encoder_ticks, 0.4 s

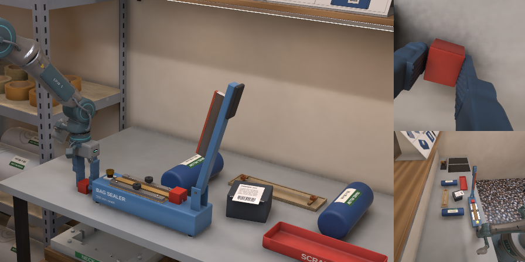R joints 24 22 116 0 40 -10, 467 -194 23, 2 -1 -100, 25 97 0, 38. Torso joints 19. Base. Camera -1103 -1044 854, 90 27 -34, 31 -95 4
2322,2302,3366,2052,2508,1936,38,19,0,0,2048

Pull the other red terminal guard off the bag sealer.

2325,2261,3344,2052,2571,1934,51,19,0,0,2048
